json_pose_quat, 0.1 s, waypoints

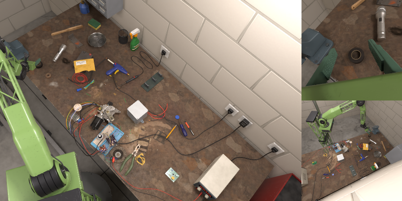R 995 50 109, 76 -33 -56, -40 -92 0, 80. Base. Camera -200 -298 1675, 37 -22 -90, -31 -95 10
{"arm": {"position": [0.995, 0.050, 0.109], "rotation": [0.095, 0.864, -0.180, 0.461], "gripper": 0.080}, "base": [0.000, 0.000, 0.000]}

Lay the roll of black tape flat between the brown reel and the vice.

{"arm": {"position": [0.976, 0.059, 0.122], "rotation": [0.098, 0.863, -0.183, 0.460]}, "base": [0.001, 0.000, 0.000]}
